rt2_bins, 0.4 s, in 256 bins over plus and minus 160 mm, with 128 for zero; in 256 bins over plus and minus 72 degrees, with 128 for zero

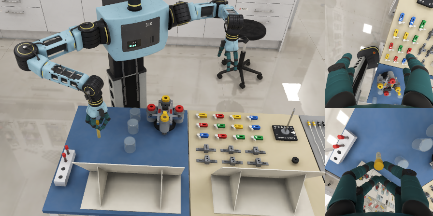R 344 -317 205, 0 -1 -100, -18 98 -1, 14, tips 19 -15 131, 19 15 131, -19 6 130, -19 -5 130. L 303 389 306, 0 0 -100, 96 -26 0, 112, tips 19 66 131, 19 -66 131, -19 -66 131, -19 66 131. Base. Camera 1329 -540 1226, -64 35 -68, 46 89 2

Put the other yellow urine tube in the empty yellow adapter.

0 109 212 141 128 128 136 255 128 128 128 128 128 128 128 128 128 128 128 128 128 128 128 128 128 128 0 128 128 128 128 128 128 128 128 128 128 128 128 128 128 128
